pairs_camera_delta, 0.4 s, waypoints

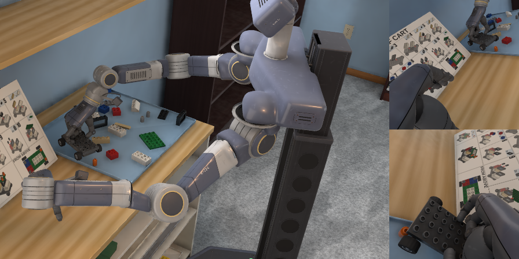R -388 40 1781, -11 84 53, -70 32 -64, 30, tips 15 16 108, 16 78 108, 6 45 63, -10 42 56, -22 42 51. L -371 181 1379, 2 62 78, 42 71 -57, 96, tips 15 12 123, 21 -106 124, 4 -106 125, -13 -107 122, -28 -104 102. Base. Camera 1098, 11 -84 -53

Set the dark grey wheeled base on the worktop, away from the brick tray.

R: position x=+14 y=+34 z=-52 rotation rx=-2.9 ry=+21.4 rz=+14.0 grip=-15 thumb thumb_x=+1 thumb_y=+10 thumb_z=-2 index index_x=+1 index_y=-9 index_z=-2 middle middle_x=+0 middle_y=+0 middle_z=+0 ring ring_x=+0 ring_y=+0 ring_z=+1 little little_x=+0 little_y=+0 little_z=+0 | L: position x=+0 y=+0 z=+0 | base forward=+0 left=+0 turn_left=+0.0
